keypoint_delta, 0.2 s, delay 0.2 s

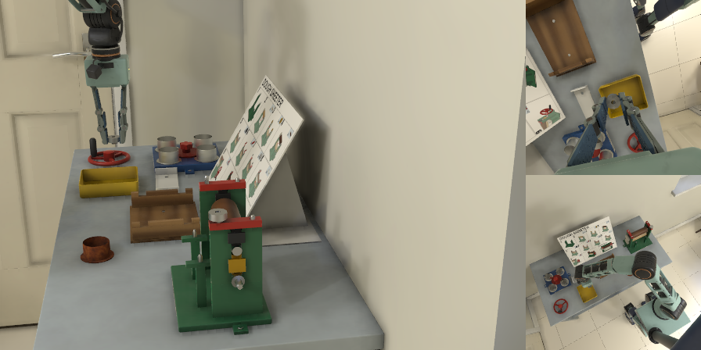R -354 504 1726, 1 100 1, -100 1 -10, 27. Base. Camera 658, 0 33 94, 100 1 0

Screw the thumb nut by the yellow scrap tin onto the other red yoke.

R558476403472500503528499494
